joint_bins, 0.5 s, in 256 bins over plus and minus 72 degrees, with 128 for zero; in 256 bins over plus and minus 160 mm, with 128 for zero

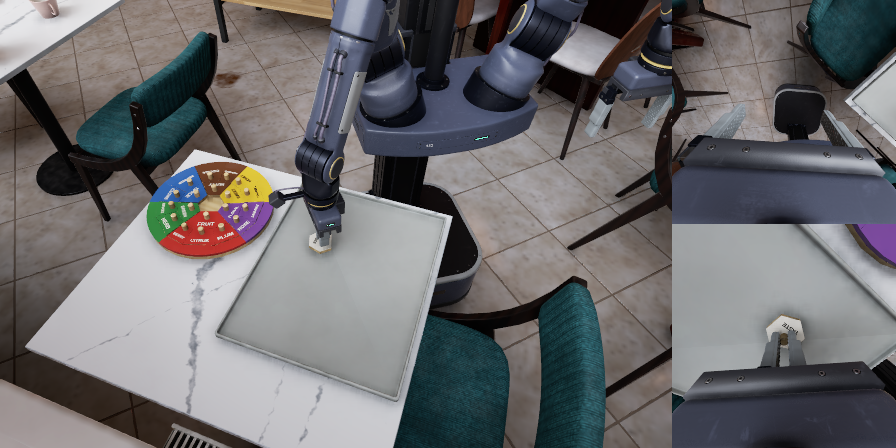R joints -4 38 -45 113 20 27 35, 368 -389 782, 0 0 -100, -99 -12 0, 11. L joints -25 15 -10 100 -18 71 21, 418 171 1025, 0 0 -100, 0 -100 0, 110. Torso joints 478. Base. Camera 944 -489 1532, -62 14 -77, 22 98 0

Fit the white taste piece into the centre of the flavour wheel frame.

126 117 111 128 128 140 143 16 128 128 128 128 128 128 128 255 128 128 128 128
